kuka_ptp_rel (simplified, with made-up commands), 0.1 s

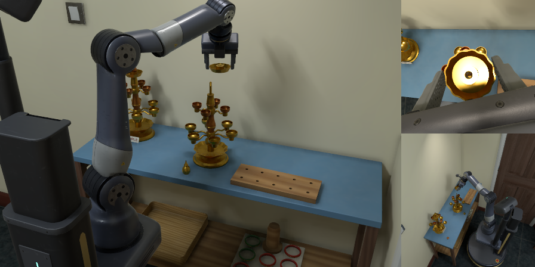R joints 30 15 60 22 84 -46, 510 -165 365, 47 15 -87, 31 -95 0, 70. Torso joints 329. Base. Camera -704 -574 774, 83 33 -46, 36 -93 -1

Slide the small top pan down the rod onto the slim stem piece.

PTP_REL {A1 -1.11, A2 -0.65, A3 1.95, A4 -0.06, A5 -1.60, A6 0.20}
GRIP(60.5)
